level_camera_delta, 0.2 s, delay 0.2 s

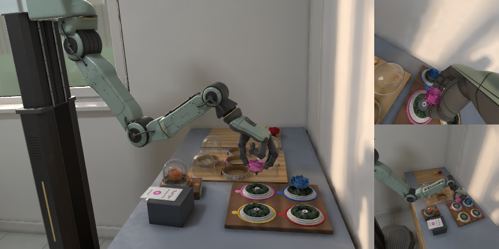R 198 426 1010, 0 100 0, 92 0 -39, 49, tips 20 19 149, 31 88 150, 8 88 150, -13 50 71. Base. Camera 550, -2 27 96, 100 8 0

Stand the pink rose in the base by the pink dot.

R498534496500500500485t500506499i500498499m500498499r500500500 B500500500
